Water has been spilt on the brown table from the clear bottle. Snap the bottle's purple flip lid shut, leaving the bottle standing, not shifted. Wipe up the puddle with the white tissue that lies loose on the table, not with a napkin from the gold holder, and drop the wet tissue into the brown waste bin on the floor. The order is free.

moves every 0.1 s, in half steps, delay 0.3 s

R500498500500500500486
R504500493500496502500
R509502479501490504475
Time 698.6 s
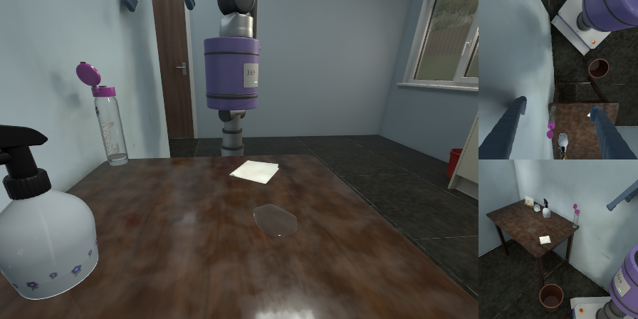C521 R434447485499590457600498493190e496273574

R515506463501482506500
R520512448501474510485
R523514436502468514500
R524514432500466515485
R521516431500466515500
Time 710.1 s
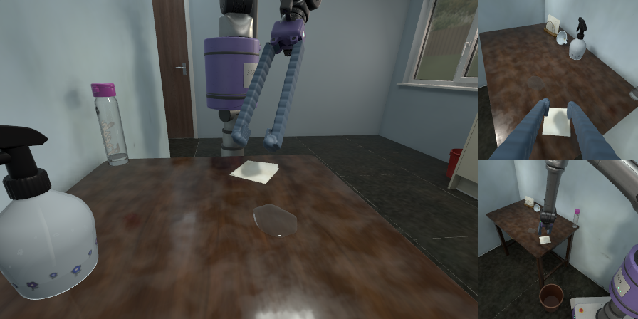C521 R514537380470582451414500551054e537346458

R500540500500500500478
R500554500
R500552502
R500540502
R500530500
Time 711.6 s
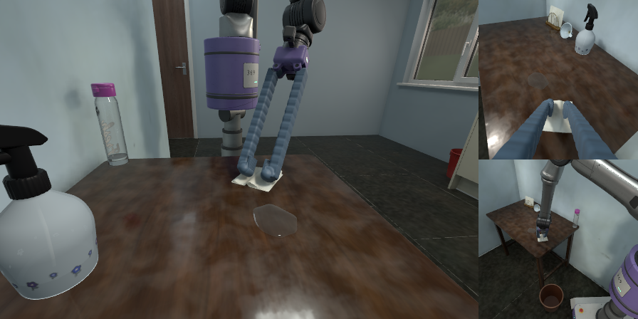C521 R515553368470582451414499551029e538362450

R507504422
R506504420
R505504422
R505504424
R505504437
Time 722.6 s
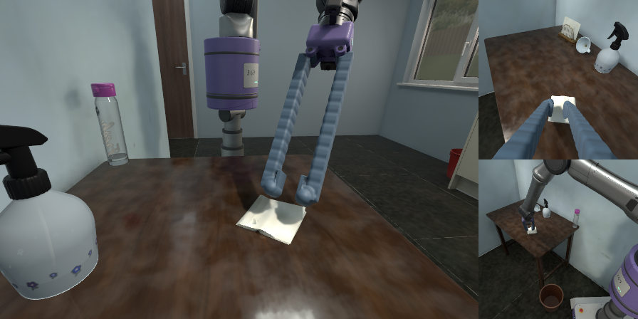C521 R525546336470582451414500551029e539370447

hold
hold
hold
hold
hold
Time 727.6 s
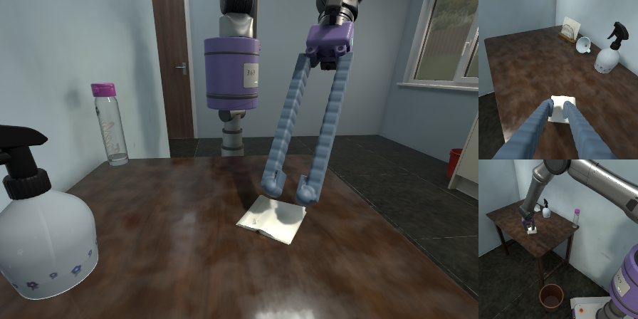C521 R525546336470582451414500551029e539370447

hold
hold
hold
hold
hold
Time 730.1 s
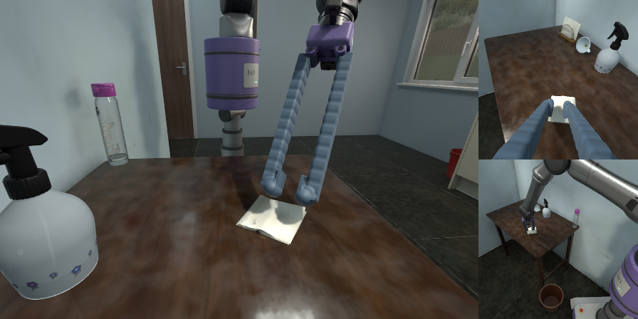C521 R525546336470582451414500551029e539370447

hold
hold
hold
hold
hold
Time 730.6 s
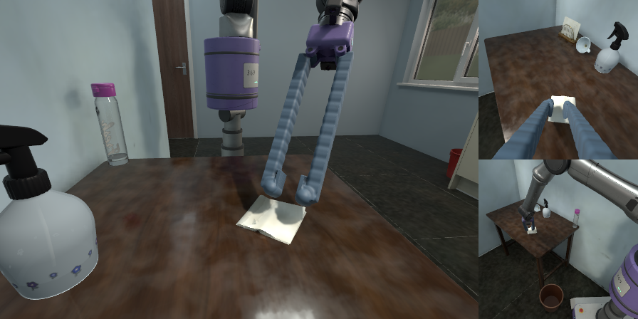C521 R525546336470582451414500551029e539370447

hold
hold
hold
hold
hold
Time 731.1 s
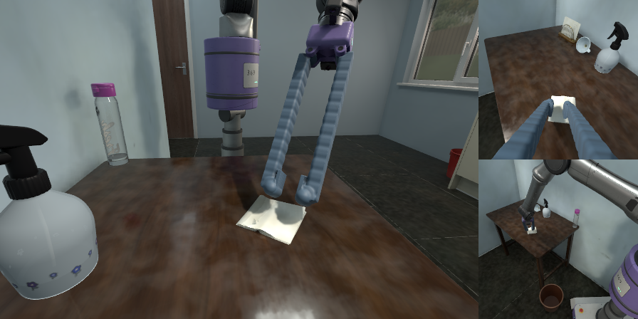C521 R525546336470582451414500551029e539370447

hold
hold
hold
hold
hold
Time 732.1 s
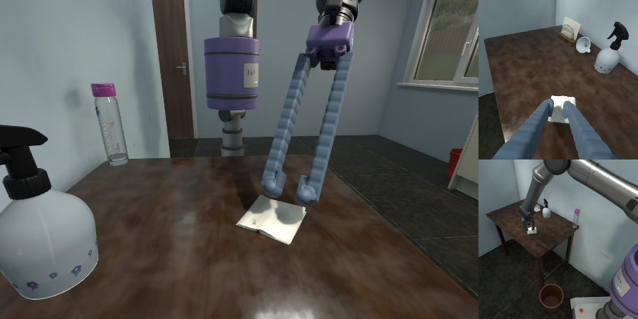C521 R525546336470582451414500551029e539370447

hold
hold
hold
hold
hold
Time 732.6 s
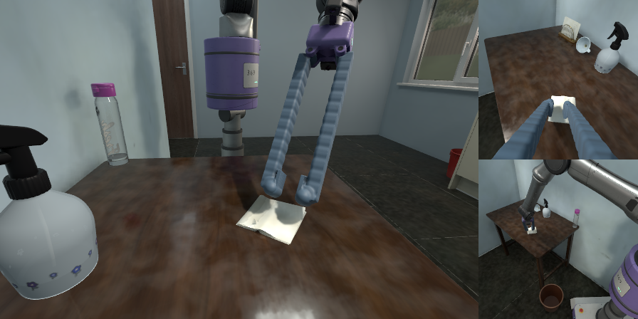C521 R525546336470582451414500551029e539370447

hold
hold
hold
hold
hold
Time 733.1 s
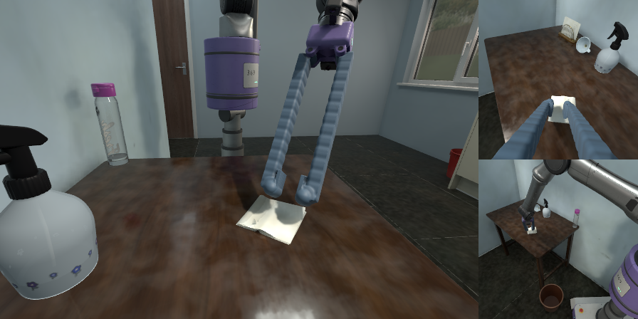C521 R525546336470582451414500551029e539370447

hold
hold
hold
hold
hold
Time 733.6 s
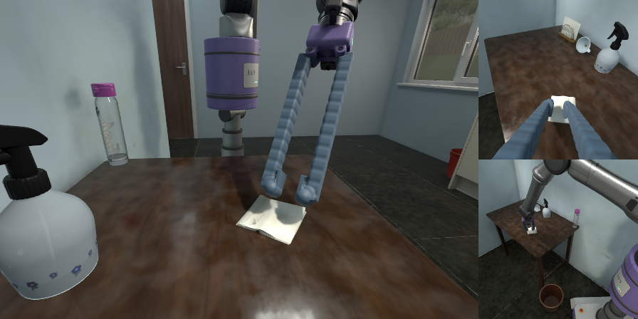C521 R525546336470582451414500551029e539370447

hold
hold
hold
hold
hold
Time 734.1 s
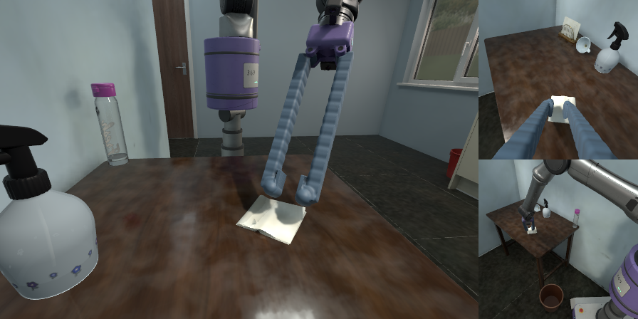C521 R525546336470582451414500551029e539370447

hold
hold
hold
hold
hold
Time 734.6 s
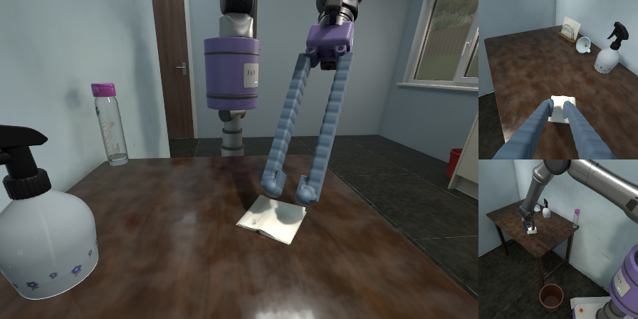C521 R525546336470582451414500551029e539370447

hold
hold
hold
hold
hold
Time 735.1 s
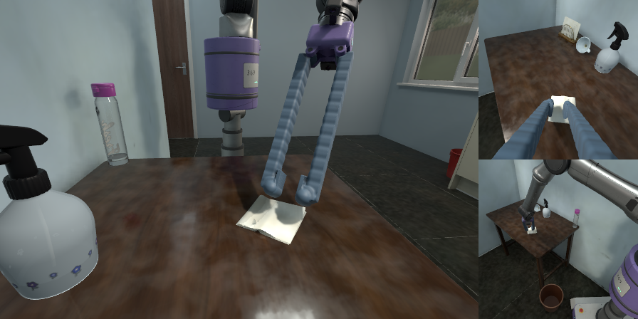C521 R525546336470582451414500551029e539370447

hold
hold
hold
hold
hold
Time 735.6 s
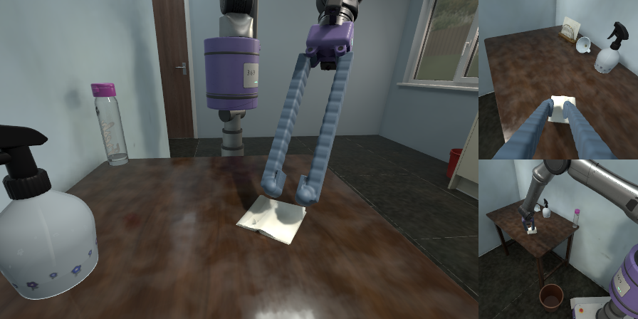C521 R525546336470582451414500551029e539370447

hold
hold
hold
hold
hold
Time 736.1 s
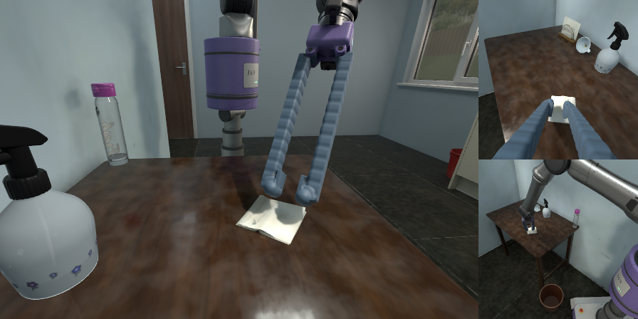C521 R525546336470582451414500551029e539370447

hold
hold
hold
hold
hold
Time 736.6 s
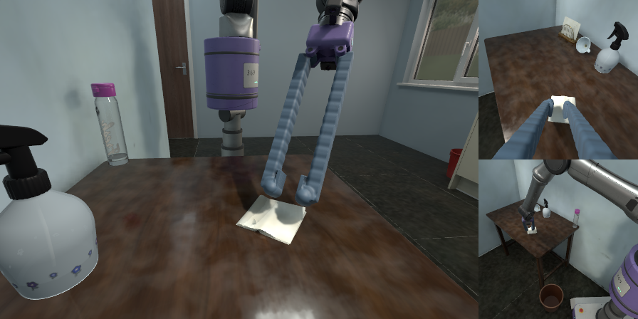C521 R525546336470582451414500551029e539370447

hold
hold
hold
hold
hold
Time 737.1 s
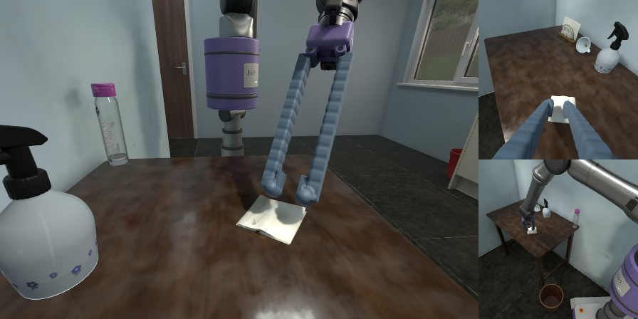C521 R525546336470582451414500551029e539370447

hold
hold
hold
hold
hold
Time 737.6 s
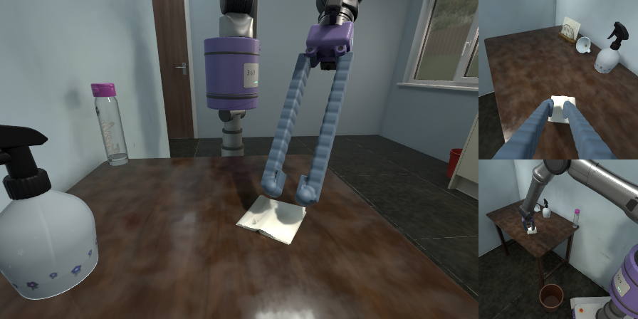C521 R525546336470582451414500551029e539370447

hold
hold
hold
hold
hold
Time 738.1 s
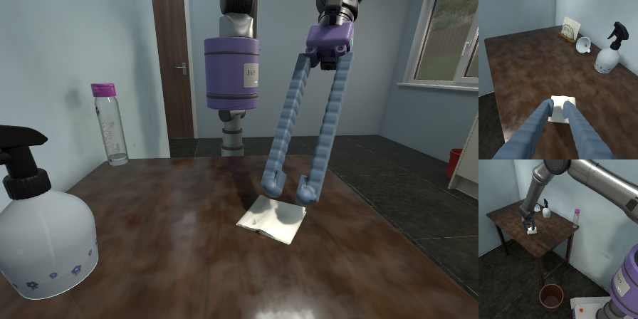C521 R525546336470582451414500551029e539370447

hold
hold
hold
hold
hold
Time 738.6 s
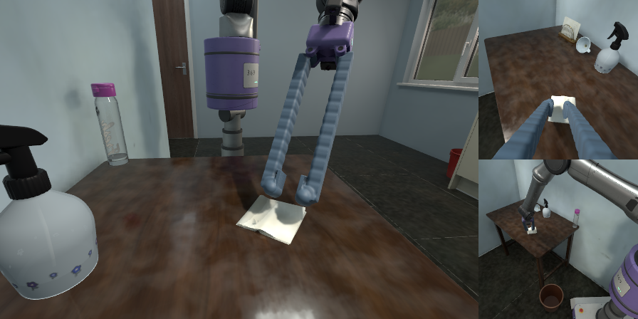C521 R525546336470582451414500551029e539370447

hold
hold
hold
hold
hold
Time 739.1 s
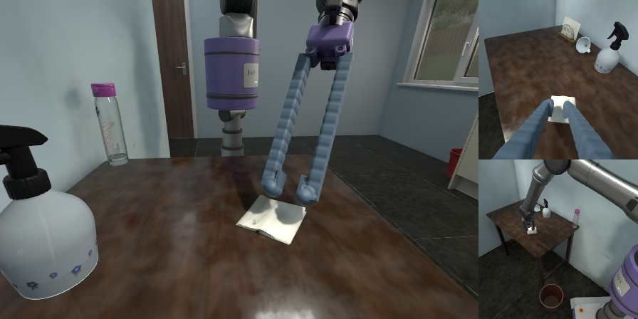C521 R525546336470582451414500551029e539370447

hold
hold
hold
hold
hold
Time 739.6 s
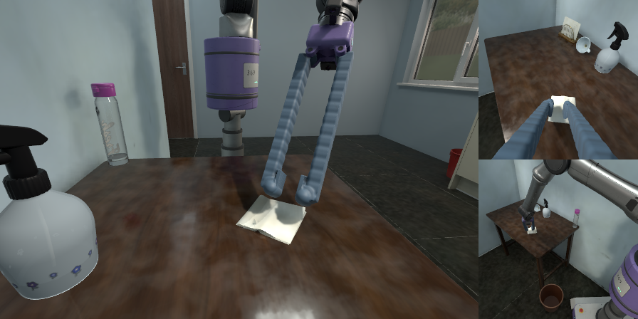C521 R525546336470582451414500551029e539370447

hold
hold
hold
hold
hold
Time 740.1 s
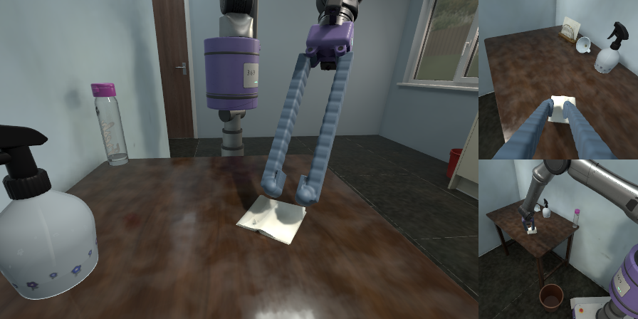C521 R525546336470582451414500551029e539370447

hold
hold
hold
hold
hold
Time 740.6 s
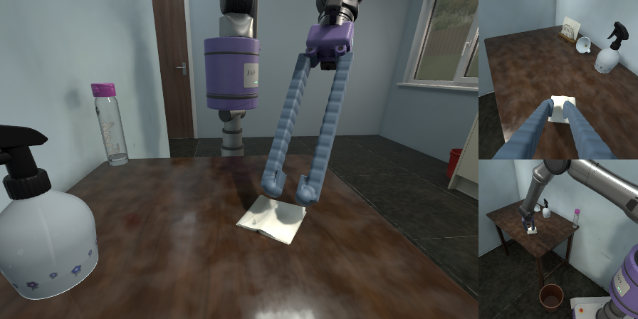C521 R525546336470582451414500551029e539370447

hold
hold
hold
hold
hold
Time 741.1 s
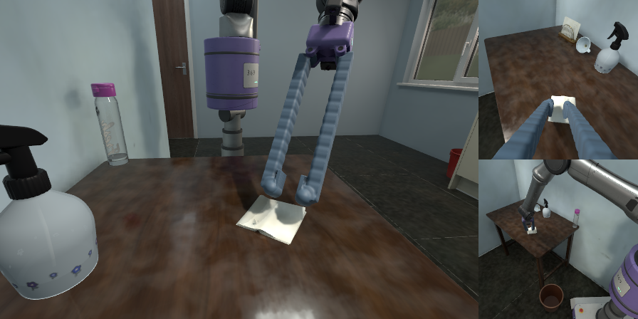C521 R525546336470582451414500551029e539370447

hold
hold
hold
hold
hold
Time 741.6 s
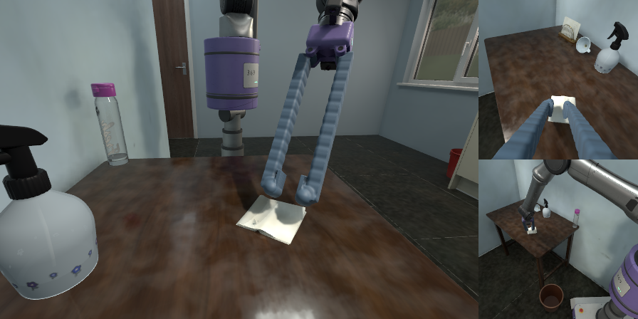C521 R525546336470582451414500551029e539370447

hold
hold
hold
hold
hold
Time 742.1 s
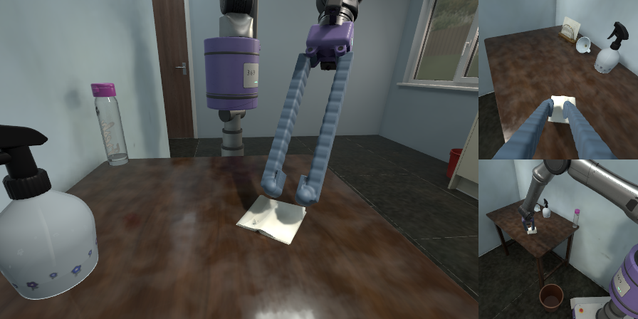C521 R525546336470582451414500551029e539370447

hold
hold
hold
hold
hold
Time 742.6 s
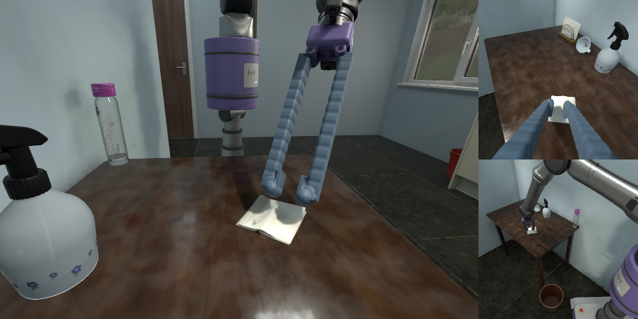C521 R525546336470582451414500551029e539370447

hold
hold
hold
hold
hold
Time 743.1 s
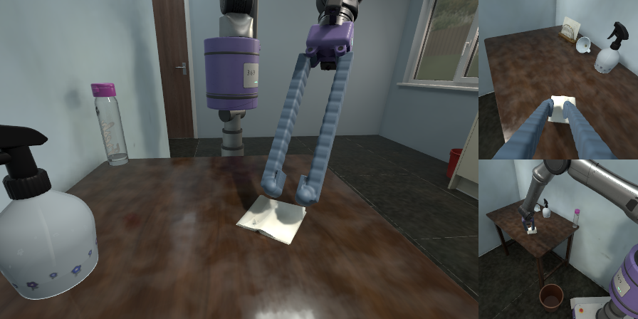C521 R525546336470582451414500551029e539370447

hold
hold
hold
hold
hold
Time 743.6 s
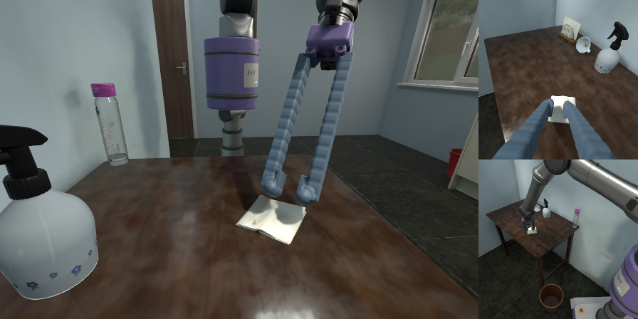C521 R525546336470582451414500551029e539370447

hold
hold
hold
hold
hold
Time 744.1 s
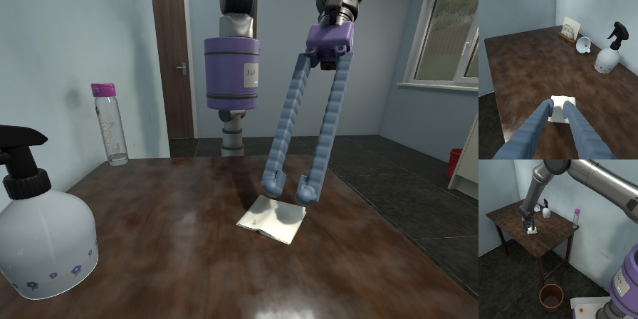C521 R525546336470582451414500551029e539370447

hold
hold
hold
hold
hold
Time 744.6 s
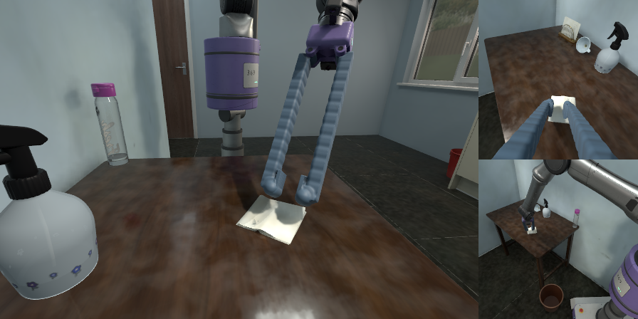C521 R525546336470582451414500551029e539370447

hold
hold
hold
hold
hold
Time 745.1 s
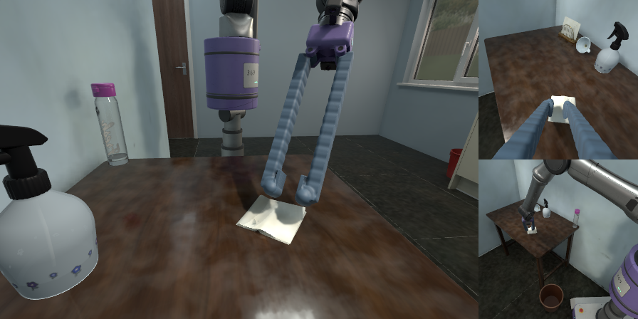C521 R525546336470582451414500551029e539370447

hold
hold
hold
hold
hold
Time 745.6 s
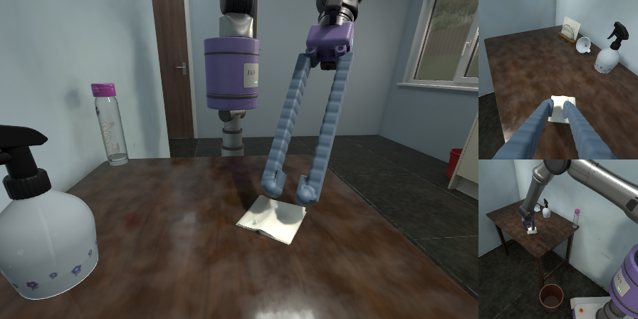C521 R525546336470582451414500551029e539370447

hold
hold
hold
hold
hold
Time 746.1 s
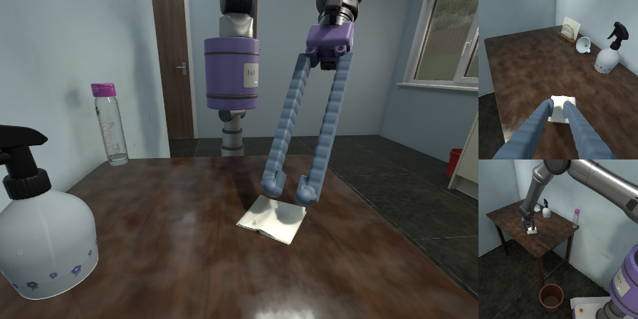C521 R525546336470582451414500551029e539370447

hold
hold
hold
hold
hold
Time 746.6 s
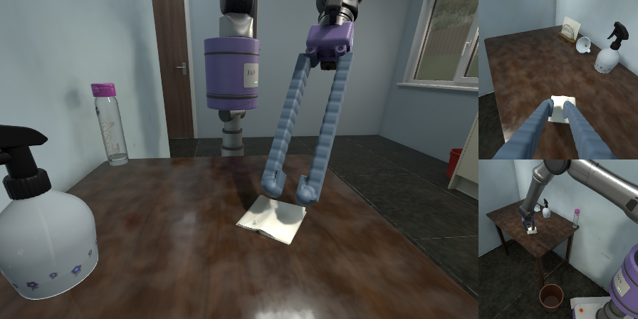C521 R525546336470582451414500551029e539370447

hold
hold
hold
hold
hold
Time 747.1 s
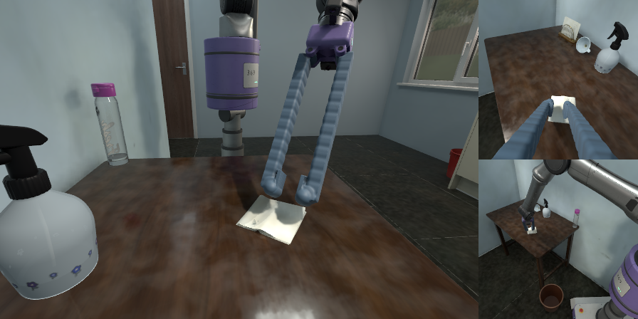C521 R525546336470582451414500551029e539370447

hold
hold
hold
hold
hold
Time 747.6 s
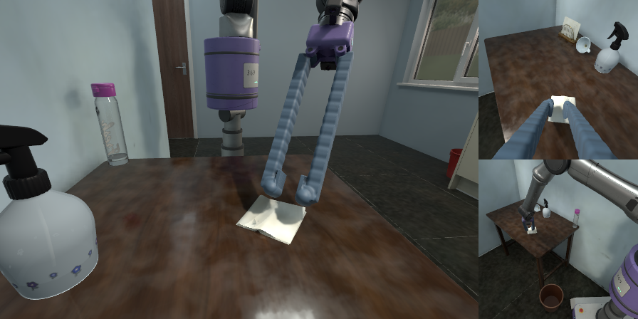C521 R525546336470582451414500551029e539370447

hold
hold
hold
hold
hold
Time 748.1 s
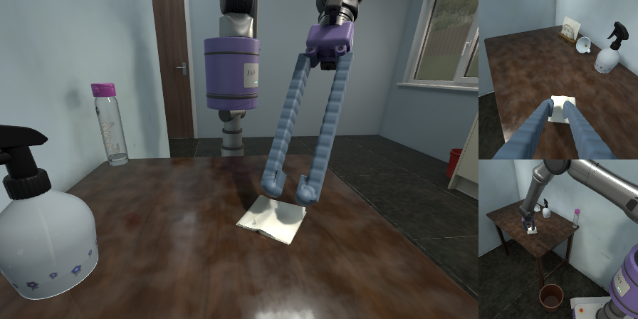C521 R525546336470582451414500551029e539370447

hold
hold
hold
hold
hold
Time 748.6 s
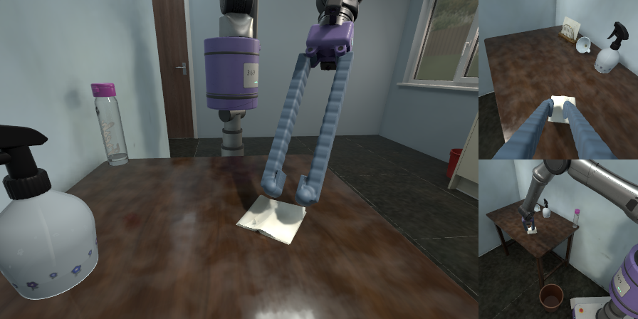C521 R525546336470582451414500551029e539370447

hold
hold
hold
hold
hold
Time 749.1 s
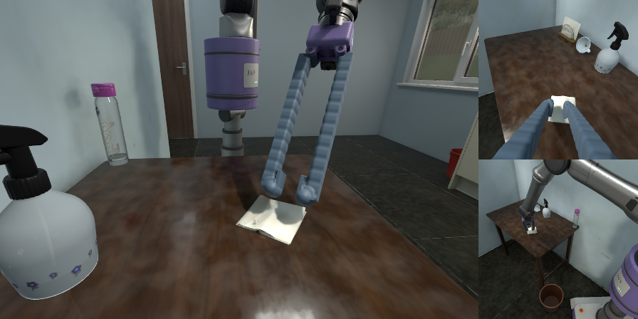C521 R525546336470582451414500551029e539370447

hold
hold
hold
hold
hold
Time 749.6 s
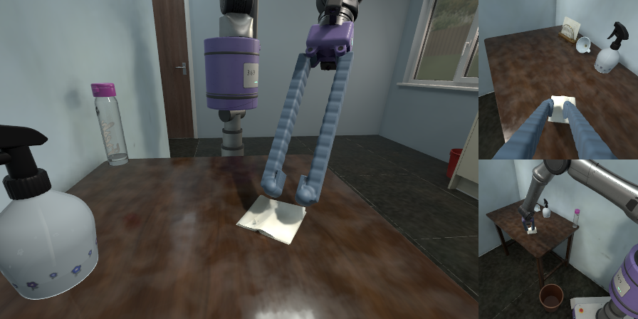C521 R525546336470582451414500551029e539370447

hold
hold
hold
hold
hold
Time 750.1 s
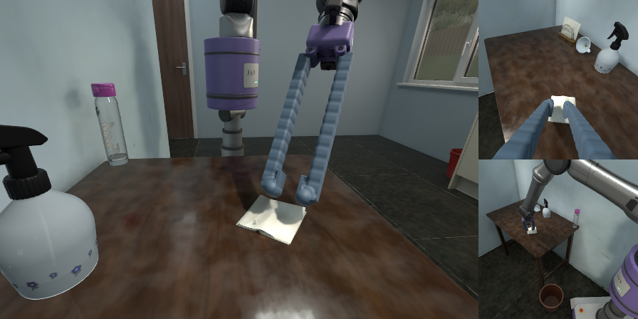C521 R525546336470582451414500551029e539370447

hold
hold
hold
hold
hold
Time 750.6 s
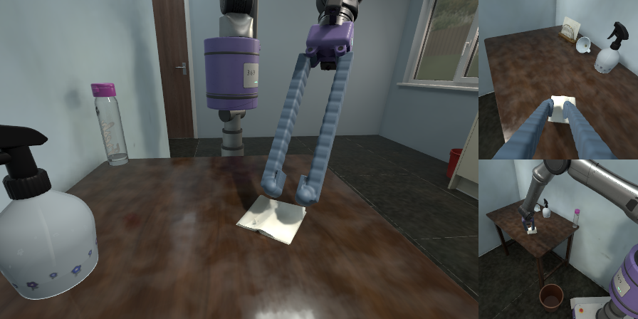C521 R525546336470582451414500551029e539370447

hold
hold
hold
hold
hold
